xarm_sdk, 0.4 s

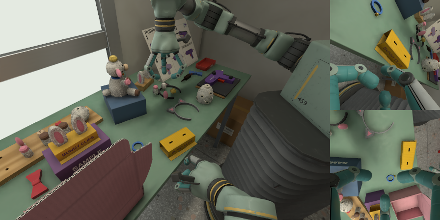R 550 -179 230, -1 11 -99, 4 99 10, 47, tips 0 -33 136, 27 15 133, -27 15 133. L 505 65 64, 21 -80 -57, 15 -55 82, 10, tips 0 0 147, 17 -10 109, -17 -10 108. Base. Camera 617 318 516, -11 -74 -66, -99 12 2
right.set_servo_cartesian([549.9, -178.6, 230.2, 174.0, -1.0, 177.7])
right.set_gripper_position(284)
right.move_thumb(0.0, -33.5, 135.8)
right.move_index(26.7, 15.4, 132.5)
right.move_middle(-26.8, 15.3, 132.7)
left.set_servo_cartesian([505.4, 64.9, 64.4, 124.7, 0.1, 14.6])
left.set_gripper_position(59)
left.move_thumb(0.0, -0.4, 146.6)
left.move_index(16.6, -9.7, 108.6)
left.move_middle(-16.7, -9.6, 108.1)
base.move(0.0, 0.0, 0.0)

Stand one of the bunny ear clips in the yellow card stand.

right.set_servo_cartesian([588.6, -285.2, 248.3, 177.7, 2.7, 155.4])
right.set_gripper_position(296)
right.move_thumb(0.0, -32.4, 133.8)
right.move_index(28.5, 16.5, 133.3)
right.move_middle(-28.6, 16.4, 133.5)
left.set_servo_cartesian([505.3, 65.3, 64.5, 124.8, 0.1, 14.6])
left.set_gripper_position(62)
left.move_thumb(0.0, -0.6, 146.7)
left.move_index(16.2, -10.0, 108.4)
left.move_middle(-16.6, -9.5, 108.9)
base.move(0.1, 0.1, 0.0)
